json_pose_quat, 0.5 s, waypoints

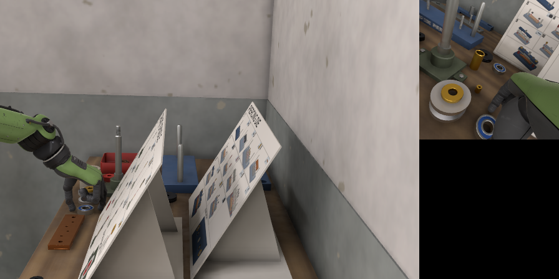R 328 -417 16, 10 10 -99, 69 -73 0, 33, tips 15 14 125, 15 80 126, 6 44 74, -10 40 66. Base. Camera -558 -1368 518, 80 54 -25, 57 -82 3
{"arm": {"position": [0.328, -0.417, 0.016], "rotation": [0.025, -0.927, -0.368, -0.067], "gripper": 0.033, "thumb": [0.015, 0.014, 0.125], "index": [0.015, 0.080, 0.126], "middle": [0.006, 0.044, 0.074], "ring": [-0.010, 0.040, 0.066]}, "base": [0.000, 0.000, 0.000]}

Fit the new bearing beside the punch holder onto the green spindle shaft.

{"arm": {"position": [0.326, -0.418, 0.015], "rotation": [0.063, -0.919, -0.353, -0.161], "index": [0.016, 0.080, 0.126], "middle": [0.006, 0.044, 0.073]}}
